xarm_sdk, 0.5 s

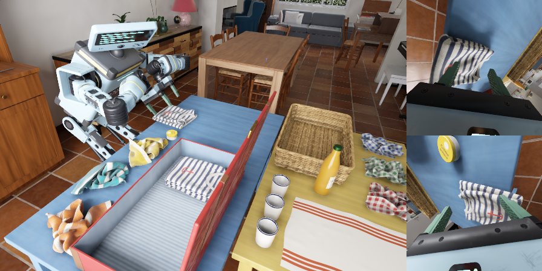R 446 -78 94, 60 11 -79, -80 2 -60, 110. L 446 70 100, 62 -10 -78, 78 3 62, 66. Base. Camera 1025 -1227 740, -23 81 -54, 95 30 4
right.set_servo_cartesian([445.6, -77.8, 94.5, -142.7, 5.5, -87.1])
right.set_gripper_position(850)
left.set_servo_cartesian([445.7, 69.7, 99.5, 141.4, 5.9, 87.8])
left.set_gripper_position(511)
base.move(0.0, 0.0, 0.0)

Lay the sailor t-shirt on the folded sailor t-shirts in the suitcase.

right.set_servo_cartesian([445.2, -77.0, 94.7, -142.7, 5.4, -87.1])
left.set_servo_cartesian([445.2, 70.5, 99.7, 141.4, 6.0, 87.8])
base.move(-48.1, 71.9, -6.5)
